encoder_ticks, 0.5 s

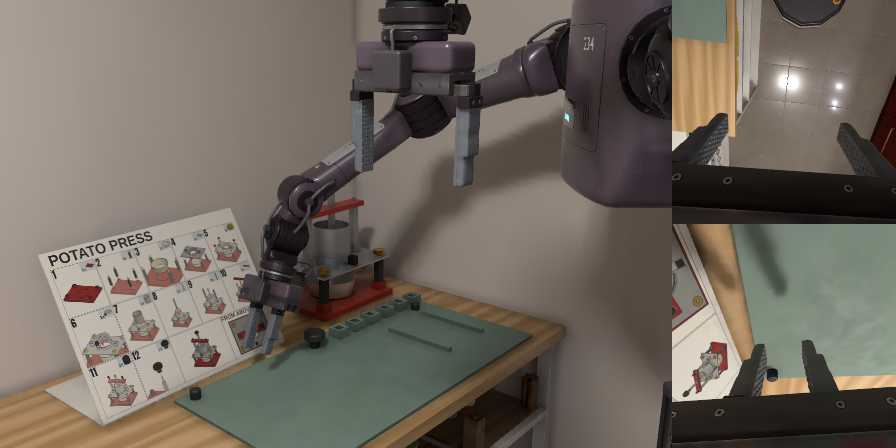R joints 69 32 -107 54 -36 13 62, 618 -209 68, 24 35 -90, -82 57 0, 35. L joints 167 51 -144 123 -81 41 -165, 372 271 486, 1 1 -100, -78 62 0, 110. Torso joints 928. Base. Camera 412 971 615, 5 -96 -26, -100 -5 -1
2837,2410,835,2662,1642,2199,2757,35,3945,2630,414,3447,1122,2512,170,110,928,0,0,2048

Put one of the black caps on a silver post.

2837,2421,837,2676,1644,2195,2757,35,3950,2631,421,3458,1121,2517,181,110,928,75,97,1998
